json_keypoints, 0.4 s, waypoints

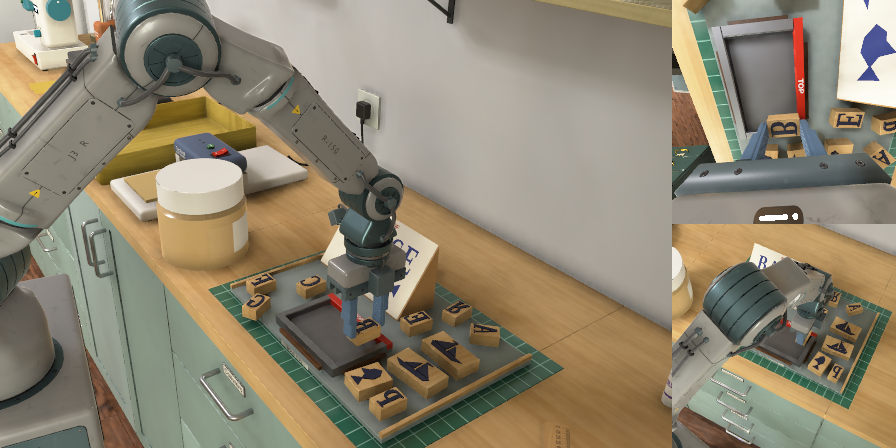R 565 -73 944, 0 0 -100, 98 18 0, 44. Base. Camera 167 -812 1561, 38 80 -47, 91 -42 2
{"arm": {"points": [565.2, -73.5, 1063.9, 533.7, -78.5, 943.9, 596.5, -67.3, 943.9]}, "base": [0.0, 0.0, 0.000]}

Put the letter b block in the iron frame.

{"arm": {"points": [563.9, -73.7, 1059.6, 535.4, -78.6, 939.6, 592.2, -68.0, 939.6]}, "base": [0.1, 0.0, 0.000]}
